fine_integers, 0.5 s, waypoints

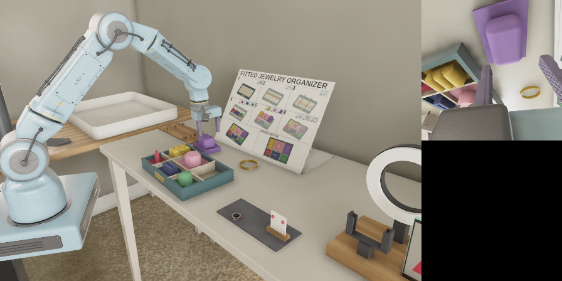R 567 230 79, 1 0 -100, 96 28 1, 61. Camera 443 -840 481, 13 92 -37, 99 -16 -5
56693,22992,7940,18815,25071,119,6068

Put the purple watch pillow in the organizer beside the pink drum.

56161,24408,6544,18702,25147,9,6068
